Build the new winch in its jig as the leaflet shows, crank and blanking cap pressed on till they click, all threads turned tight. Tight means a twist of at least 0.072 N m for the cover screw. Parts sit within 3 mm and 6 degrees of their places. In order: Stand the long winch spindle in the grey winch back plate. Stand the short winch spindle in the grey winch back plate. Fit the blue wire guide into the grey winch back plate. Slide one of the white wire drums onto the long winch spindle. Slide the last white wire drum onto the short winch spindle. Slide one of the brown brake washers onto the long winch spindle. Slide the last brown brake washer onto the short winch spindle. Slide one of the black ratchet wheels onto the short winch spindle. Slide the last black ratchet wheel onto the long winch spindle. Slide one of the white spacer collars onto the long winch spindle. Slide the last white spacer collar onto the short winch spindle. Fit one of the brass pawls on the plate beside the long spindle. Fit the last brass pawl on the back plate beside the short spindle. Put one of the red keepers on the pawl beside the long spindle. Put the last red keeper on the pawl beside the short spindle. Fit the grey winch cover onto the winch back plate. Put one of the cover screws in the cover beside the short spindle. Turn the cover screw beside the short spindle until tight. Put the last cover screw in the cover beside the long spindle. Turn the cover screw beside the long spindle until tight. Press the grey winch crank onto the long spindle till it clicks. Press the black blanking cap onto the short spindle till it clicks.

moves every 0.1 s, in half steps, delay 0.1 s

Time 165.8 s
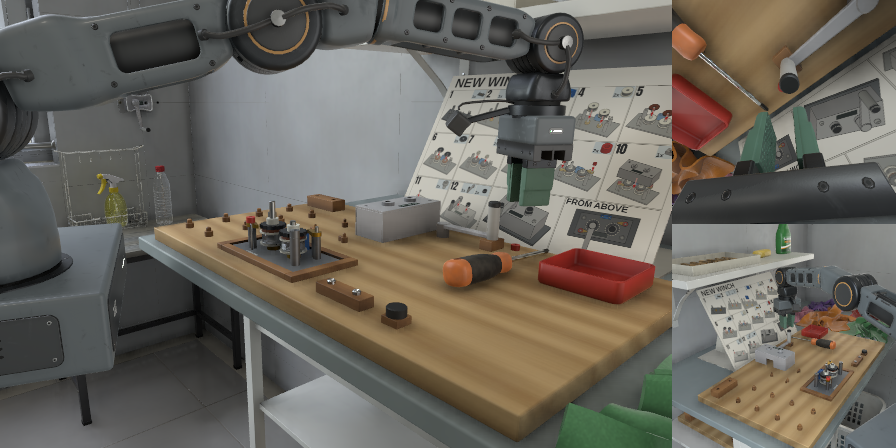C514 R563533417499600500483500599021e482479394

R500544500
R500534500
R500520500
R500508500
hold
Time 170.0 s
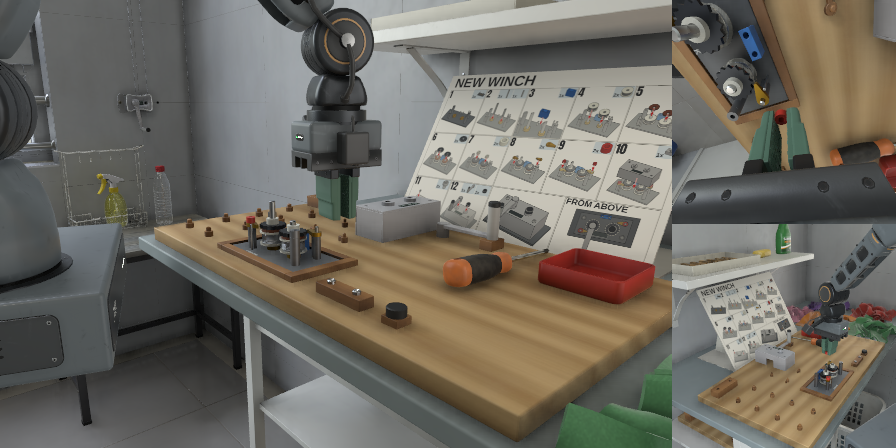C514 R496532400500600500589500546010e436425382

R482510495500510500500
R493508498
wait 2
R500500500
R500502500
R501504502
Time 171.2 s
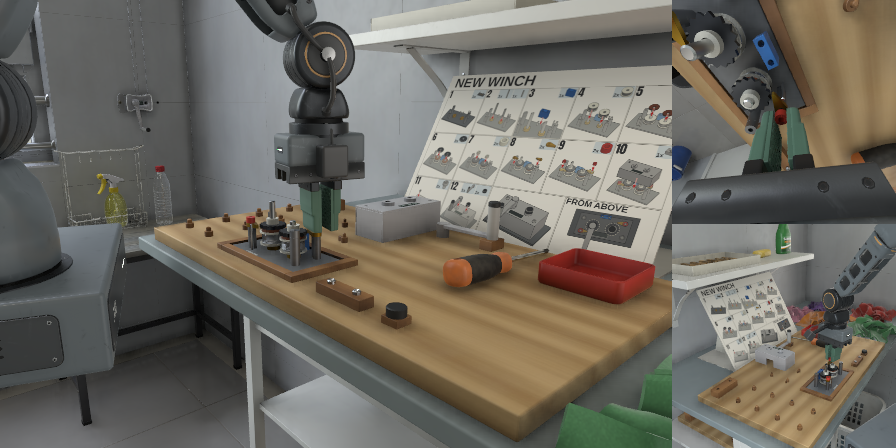C514 R494535400500600500591500542010e437426382

R500502500
hold
hold
R500500500501500502510
R500500500501500502508
hold
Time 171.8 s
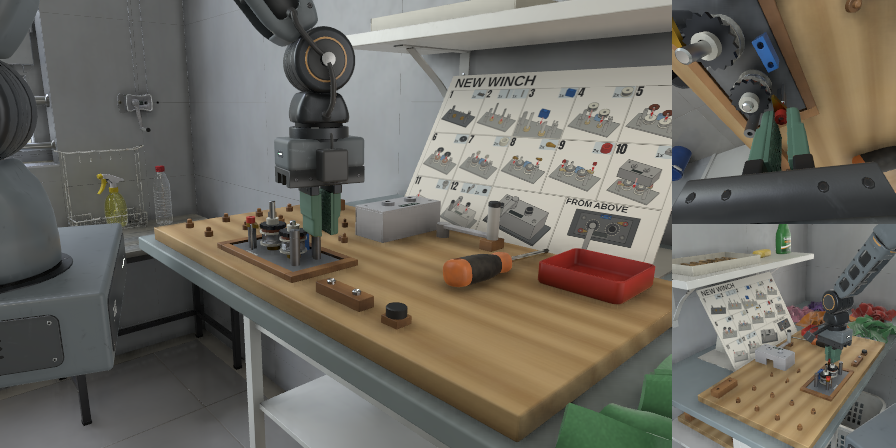C514 R494536400500600500591500542010e437426382

hold
R500498500
R500486500
R503474503500496500505
R513470517500478500500
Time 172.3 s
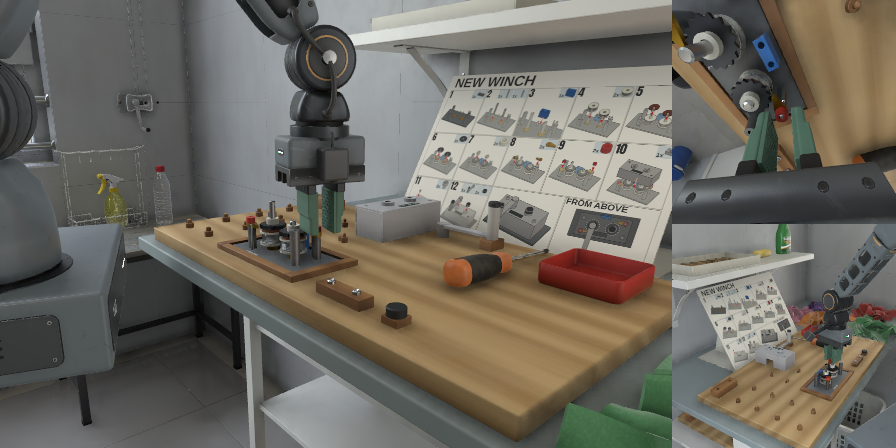C514 R494534400500600500590500543018e436425382

R525472535500456500516
R536484552500434500500
R545496564500416500525
R552500571500410500500
R552500572500408500518
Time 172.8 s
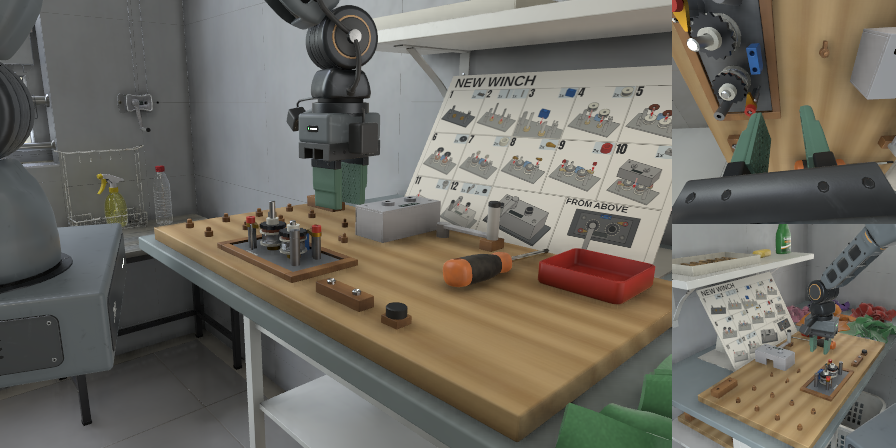C514 R503529413500600500553500585042e442429388

R552500571502408499500
R549500569502408499513
R549500569502410499500
R548502565502414499508
R541504555501426498500
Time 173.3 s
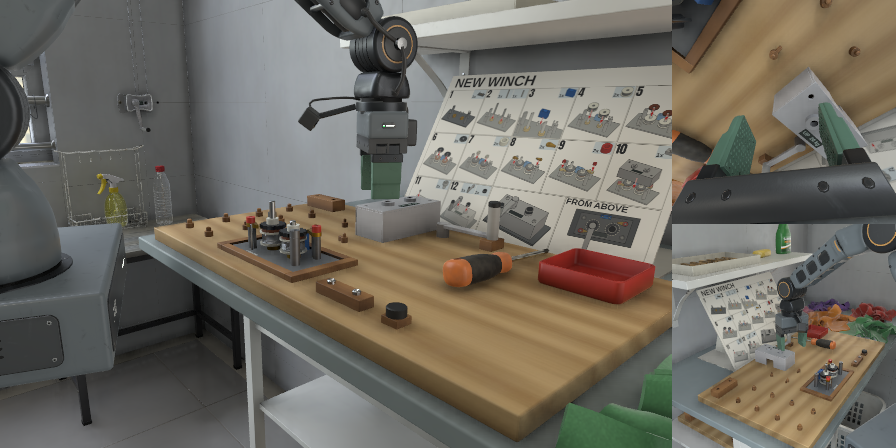C514 R516529432499600500470500595070e453439398

R531506543499442498500
R518508528500464500500
R510510514502482499500
R504506505
hold
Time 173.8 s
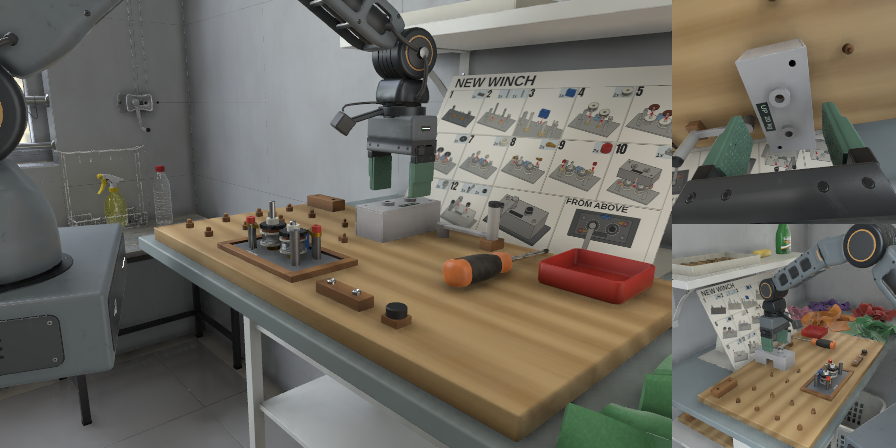C514 R523531440500600500436500577072e457444402

hold
R499500498
R499510498
R499520498
R499530498
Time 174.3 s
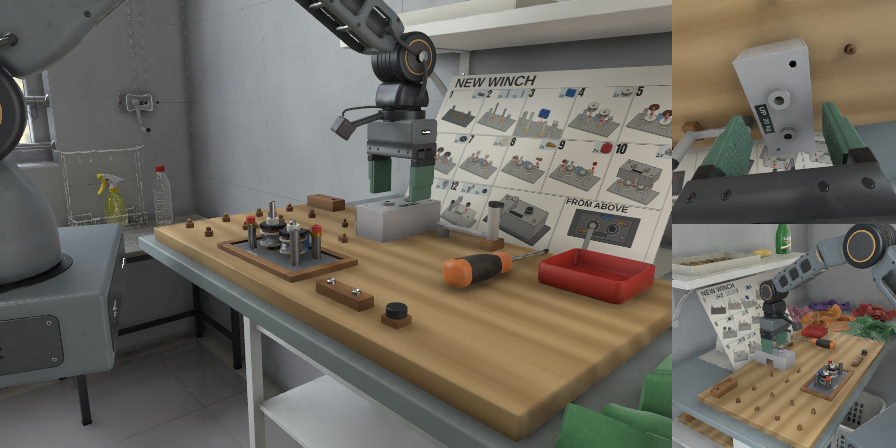C514 R522533440500600500436500577072e458445402

R500534500
R500528500
R500518500500498500460
R500508500498498501460
R500502500500500500460
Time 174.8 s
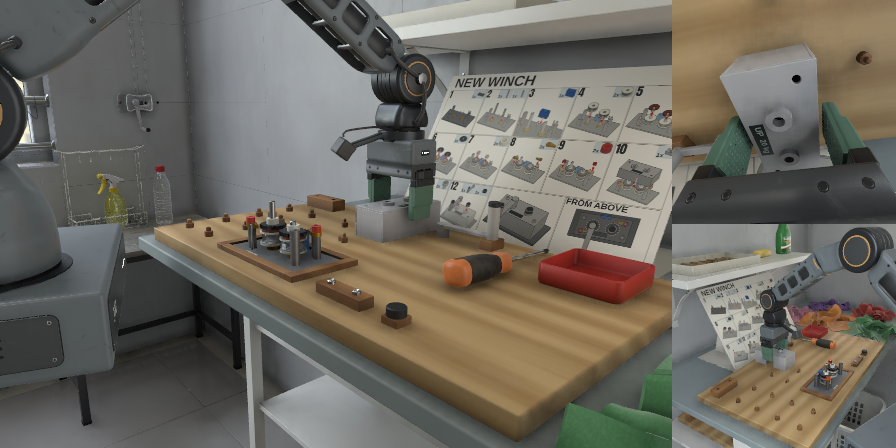C514 R522539440500600500436500577072e460447403

R500500500
hold
R500500500500500500460
R500500500498500501490
R500500500500500500490
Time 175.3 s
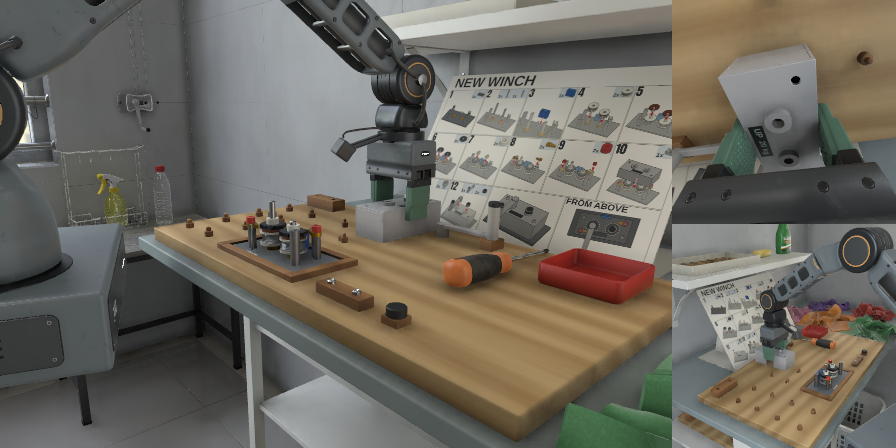C514 R522539440500600500436500577060e460447403

R500498500500500500490
R500484500
R498470499500504500500
R487458491500526500500
R477452484500550500500
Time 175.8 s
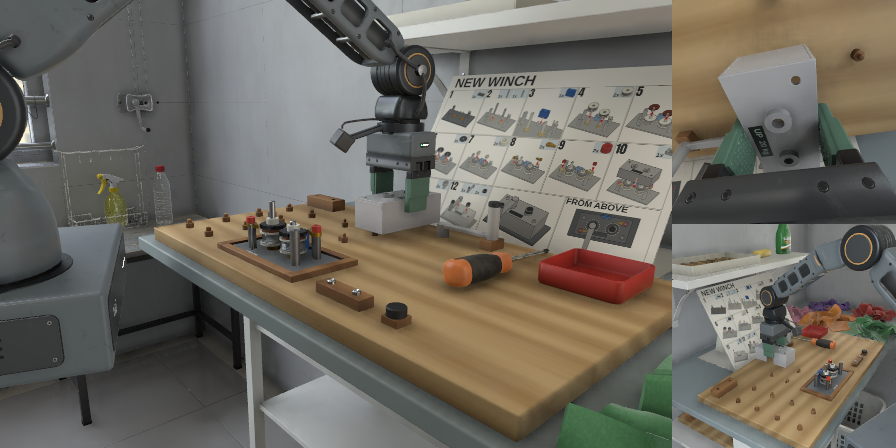C514 R521534440500600500443500582060e457444402

R464458477500570500500
R459468472500580500500
R458472470501586502500
R458472470501586502500
R459472472499586502500
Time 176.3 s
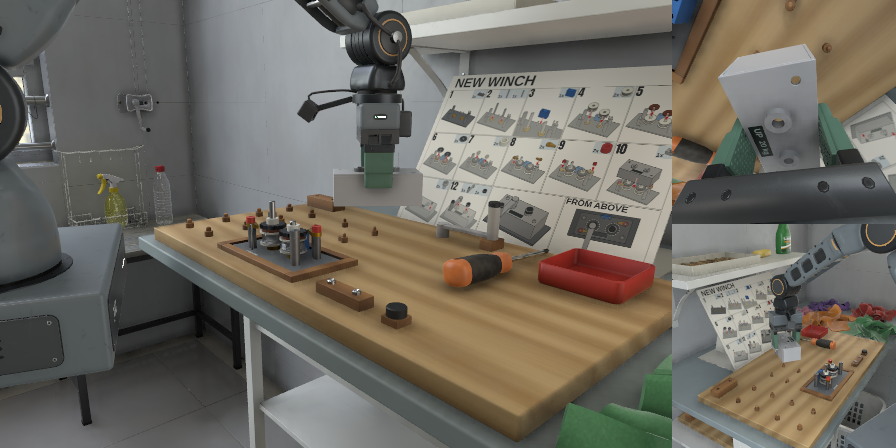C514 R511525432500600500514500599060e447434395

R459474472498584501500
R461478474498580501500
R464482477500572500500
R474492482500552500500
R485502490501530502500
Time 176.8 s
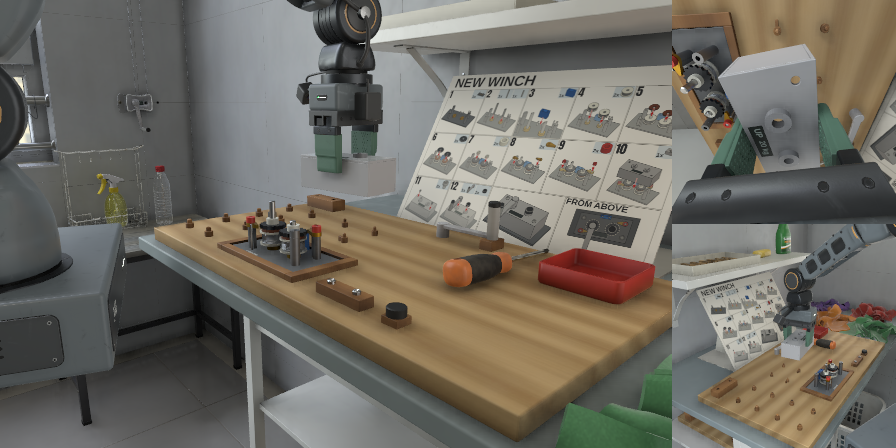C514 R501520426500600500573500568060e438427390

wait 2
R500498500
hold
R499498498
R492500494
R483500486499502498500
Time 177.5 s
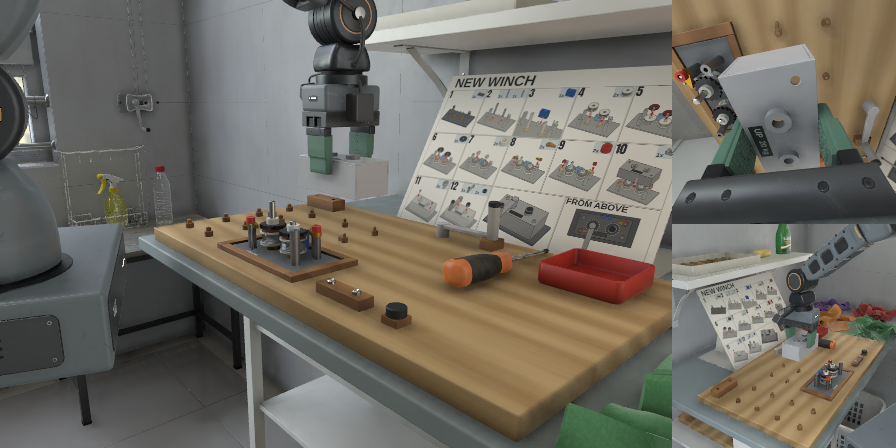C514 R500520425500600500576500564060e437427389

R468498474
R453498461
R447500455
R445500453
R450502458
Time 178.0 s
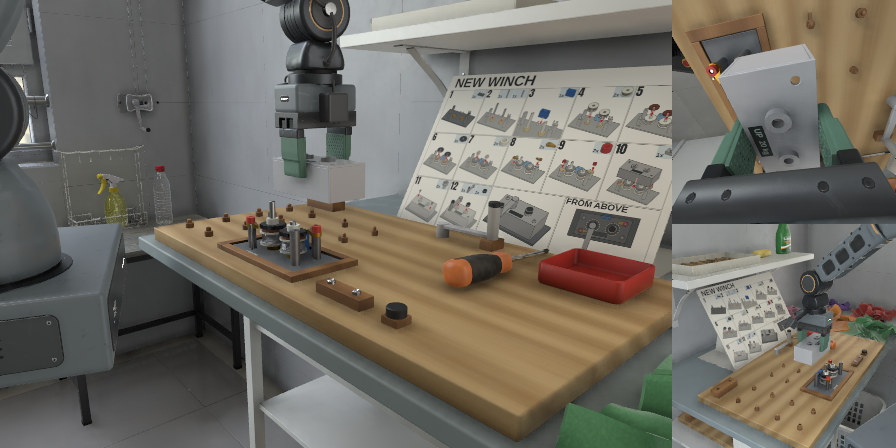C514 R489521416501600500577499564060e426422382

R458506464
R473516479
R487524489
R494524495
R499516498
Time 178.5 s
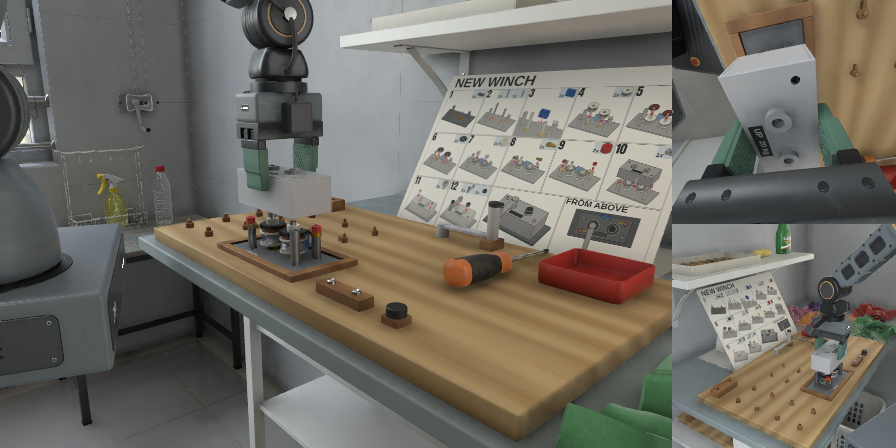C514 R481525409500600500577500564060e423422380

R500506500
hold
R500500500
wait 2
R500502500
R500506500
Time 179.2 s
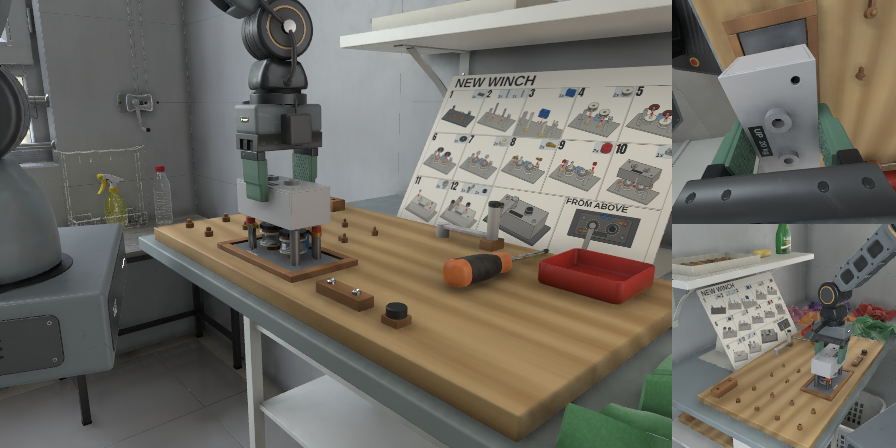C514 R481527409500600500577500564060e424422381

R500508500
R500508500
R500508500
R500508500
R500508500
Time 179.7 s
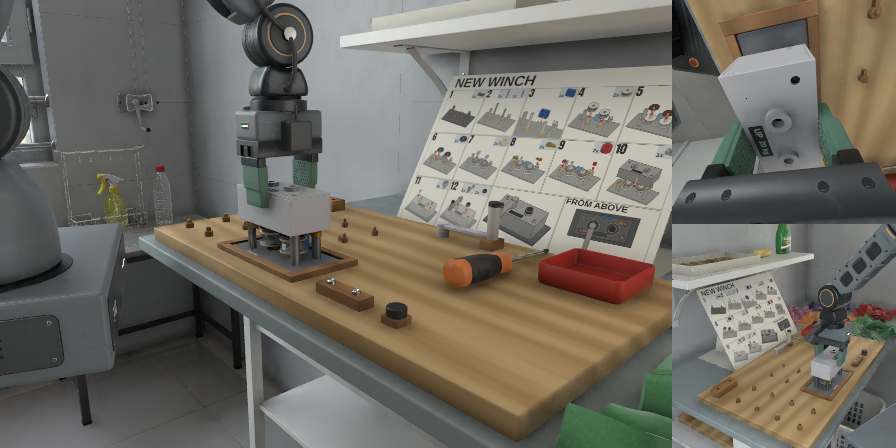C514 R481529409500600500577500564060e425422382

R499508498
R499508498
R500508500
R500508500
R500508500
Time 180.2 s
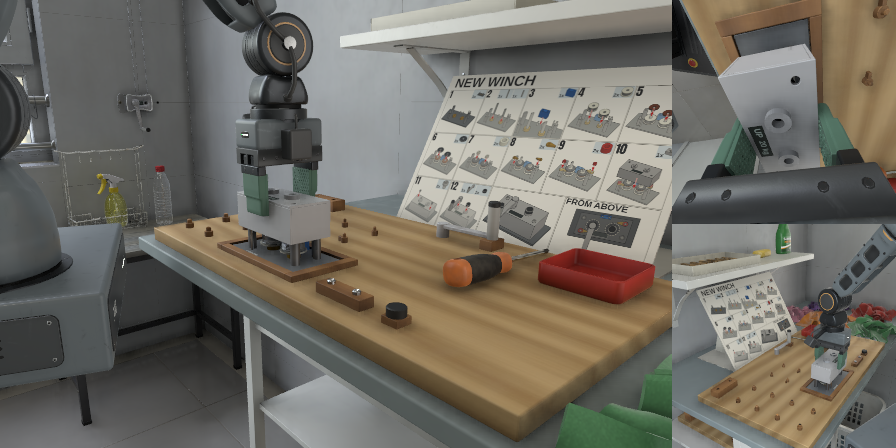C514 R481531409500600500577500564060e427423382

R500508500
R500508500
R500508500
R500508500
R500508500
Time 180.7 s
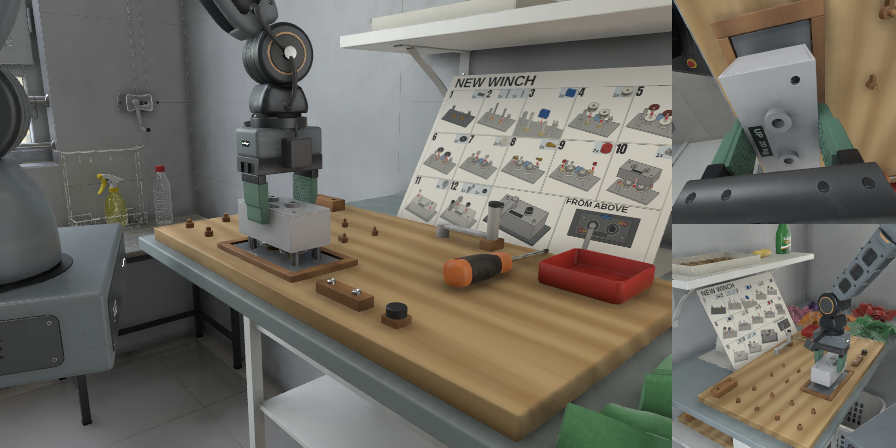C514 R481534409500600500577500564060e429423383

R500508500
R500506500
R500506500
R500506500
R500506500
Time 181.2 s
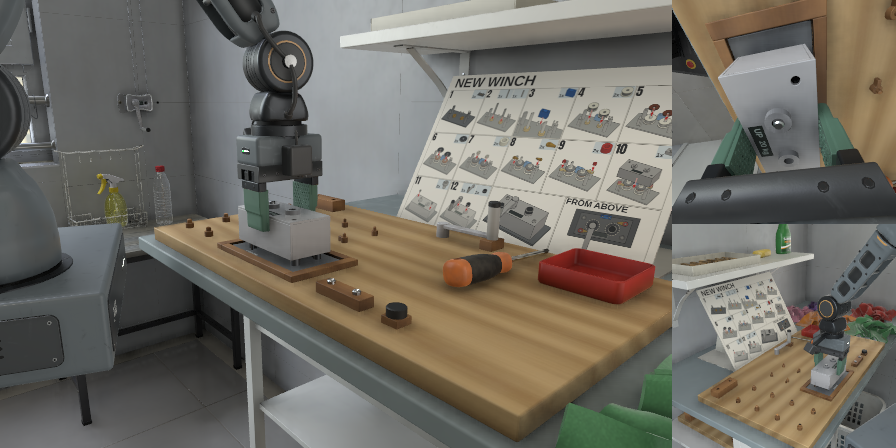C514 R481536409500600500577500564060e430424384

R500506500
R500506500
R500506500
R500504500
R500502500
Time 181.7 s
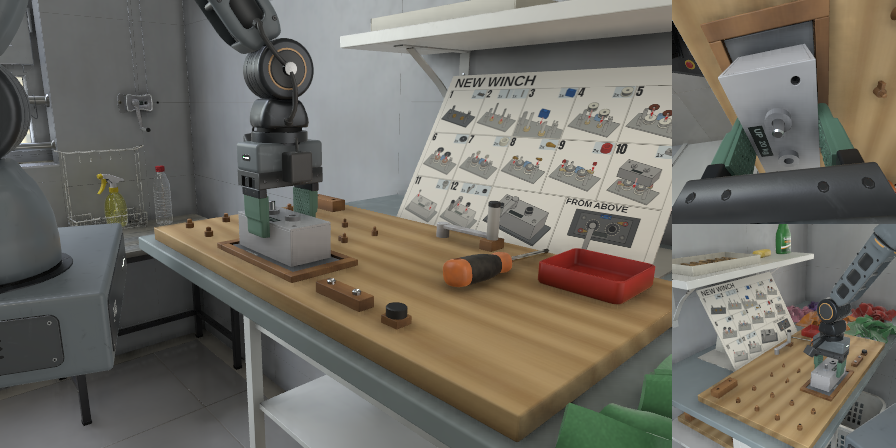C514 R481538409500600500577500564060e432424385

hold
hold
R500500500500500500512
hold
hold
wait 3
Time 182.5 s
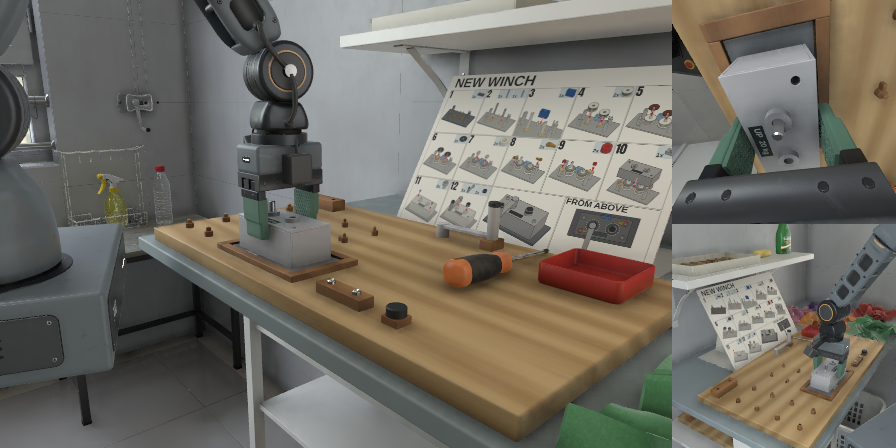C514 R481538409500600500577500564072e432424385

R500498500
R500486500
R500472500
R500456500
R501446498500498500493
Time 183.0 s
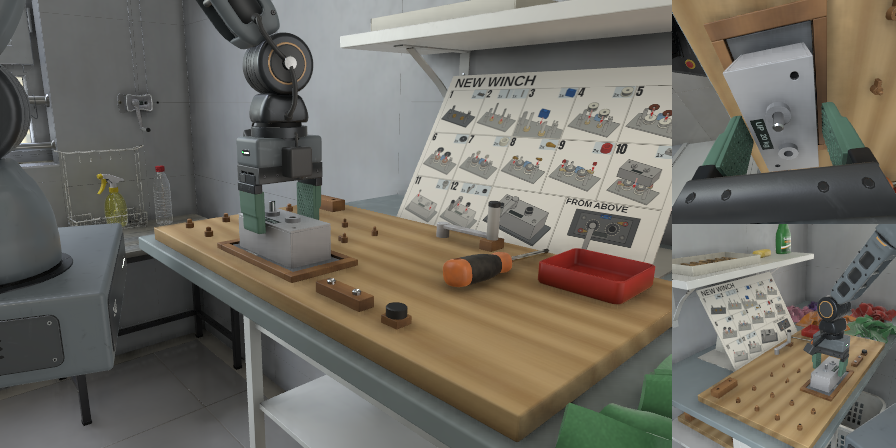C514 R481534409500600500577500564072e427423383

R506456486500482500500
R513474471500464500478
R518492453500442500500
R522506440500424500476
R526514432500416500500
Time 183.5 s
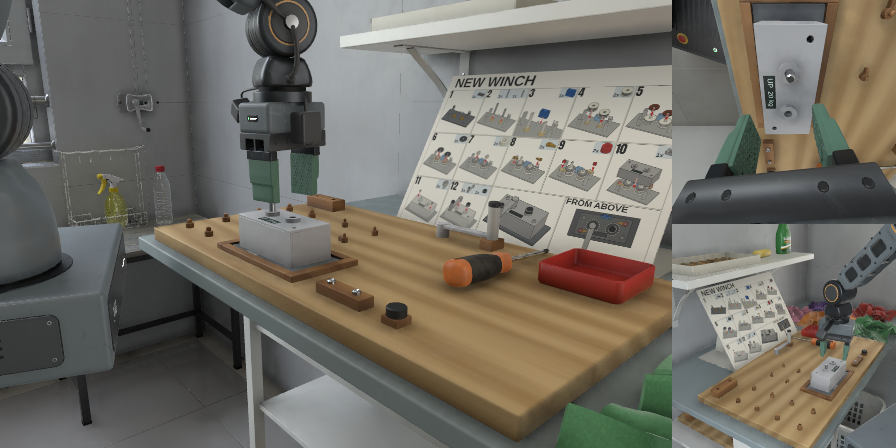C514 R484526401501600500551499586046e424422379

R526516432498414501480
R526516432498414499500
R527518434499414498489
R527526436500418500500
R523534441498426501500
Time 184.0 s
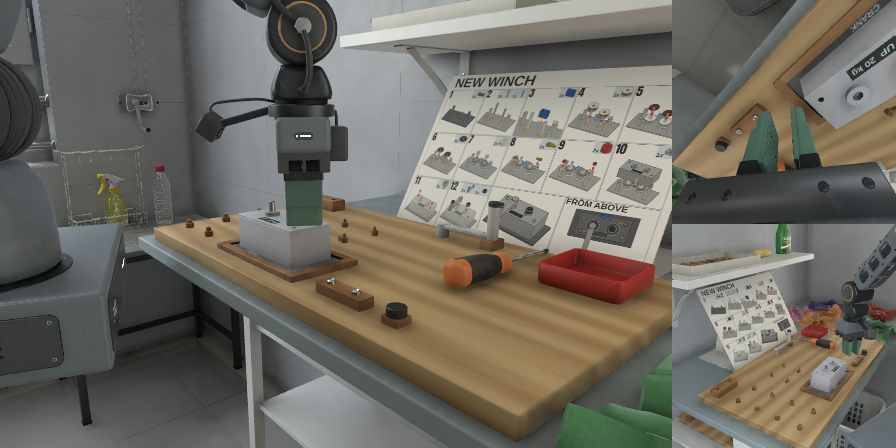C514 R491531383500600501474499597016e431423375

R518536453498442499500
R513534465498458499500
R507526481498474499500
R504518493500488500500
hold
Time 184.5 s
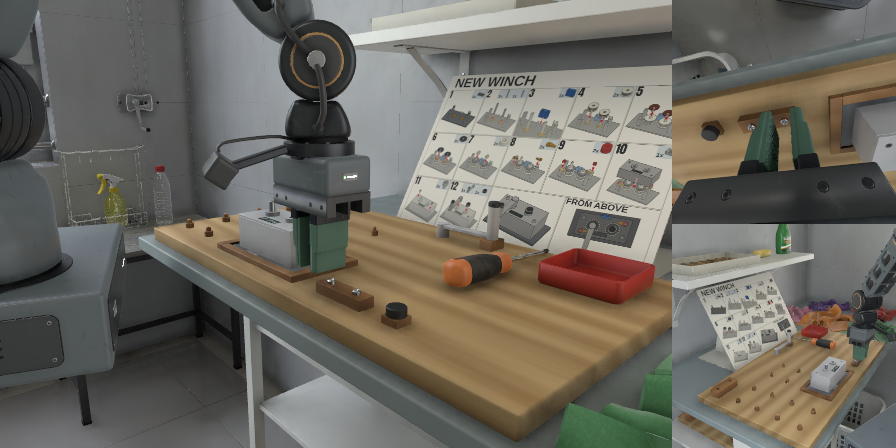C514 R495539374500600500437500577016e439426373

hold
R500500500
hold
R500502500
R500510500
R498516501
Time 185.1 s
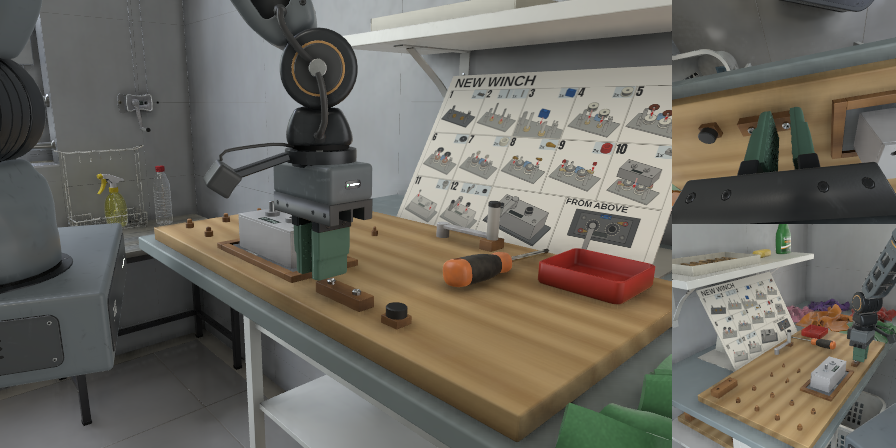C514 R495541374500600500436500577016e440427373

R498518501
R500514500
hold
R500502500
R500502500499500498484
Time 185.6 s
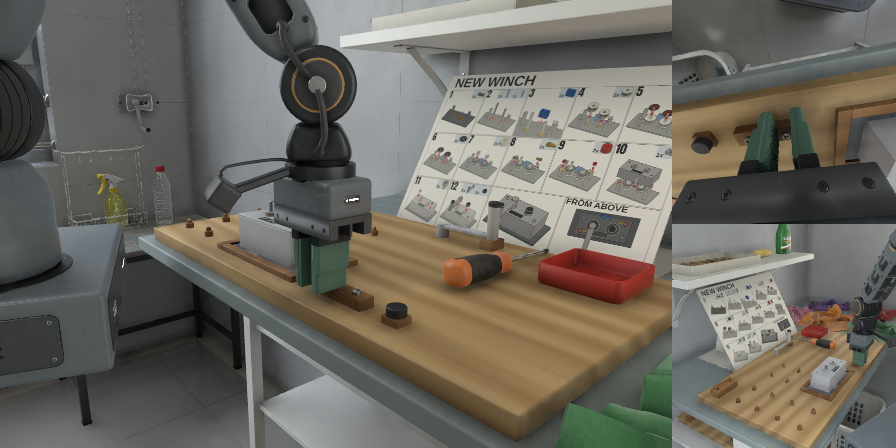C514 R495543374500600500436500577016e442428373

hold
hold
hold
hold
hold
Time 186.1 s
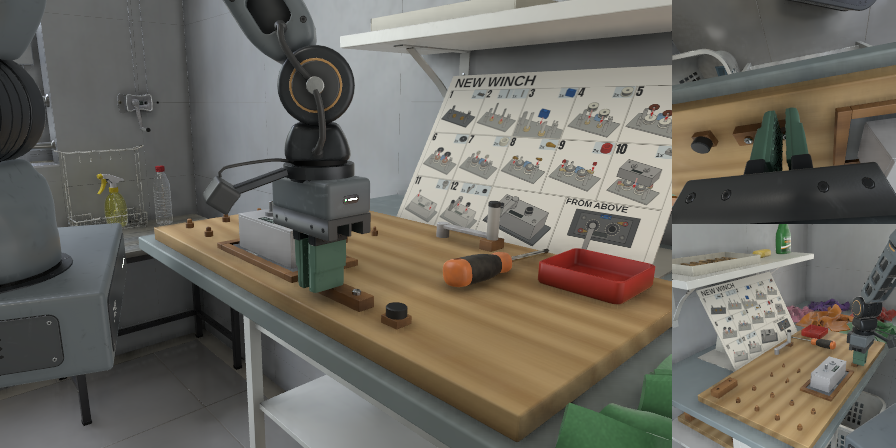C514 R495543374501600500436500577008e442428373

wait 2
R500490500
R501478502501494502500
R499468511500468500500
R495464520500440500500
R493468525500422500500
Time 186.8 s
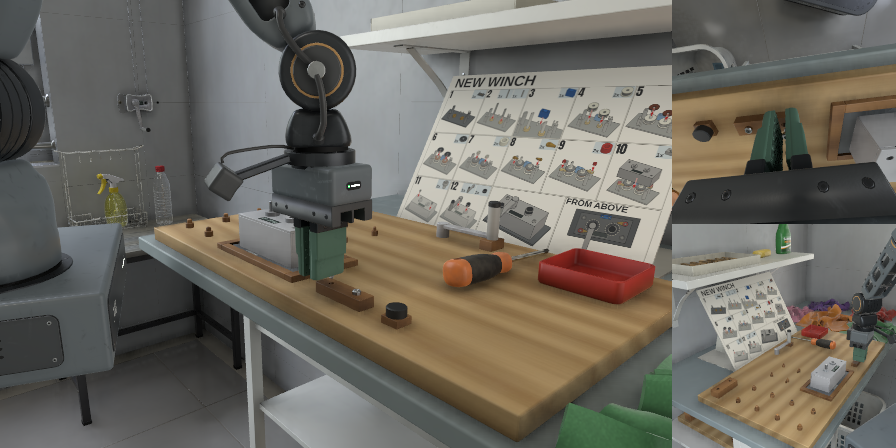C514 R495538375500600500424500565008e437425374

R493476527500414500500
R494482529500410500500
R492484529500408500500
R492484529500408500500
R492486529500410500500
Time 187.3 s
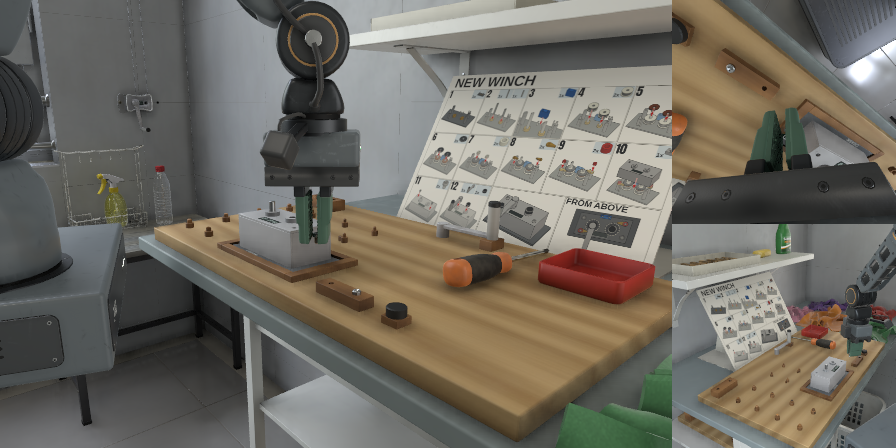C514 R492532383500600500401500488008e432424376

R494486529500410500500
R494488529500410500500
R492490529500408500500
R492492529500408500500
R494496529500408500500
